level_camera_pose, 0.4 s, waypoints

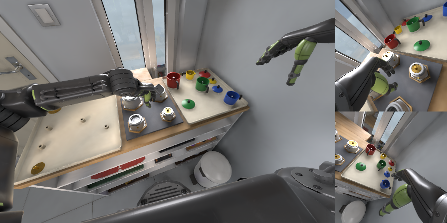R 334 188 321, 0 100 0, -20 0 98, 96, tips 15 -12 123, 21 106 124, 4 106 125, -13 107 122, -28 104 102. L -81 385 374, 5 100 4, -23 5 -97, 25, tips 15 -27 124, 24 -66 125, 6 -66 125, -10 -41 65, -22 -39 59. Base. Camera 500, 0 77 64, 100 0 0
R583547330500600500480500598096t500500500i500500500m500500500r500500500l500500500 L480596344505600504477505403025t500500500i500500500m500500500r500500500l500500500 B500500500

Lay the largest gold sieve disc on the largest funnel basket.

L444598346504600503502503400025r500501502l501500501
